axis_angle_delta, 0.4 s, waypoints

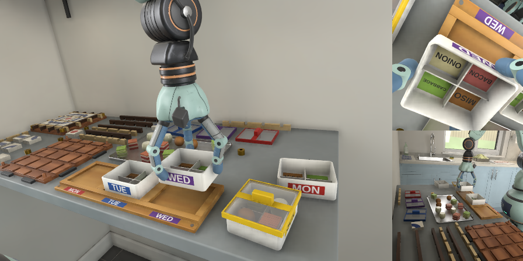R 342 -59 935, 0 0 -100, -26 97 0, 94, tips 0 -56 147, 48 26 147, -48 26 147. Base. Camera 63 -368 1146, 66 67 -34, 68 -73 -11

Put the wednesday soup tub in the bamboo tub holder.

position: -2.3 0.8 -1.9; rotation: -0.05 0.71 -0.71 0.7; gripper: 7.9; thumb: 0.0 0.2 0.0; index: -0.7 -0.2 0.0; middle: 0.7 -0.2 0.0
base: 0.0 0.0 0.0
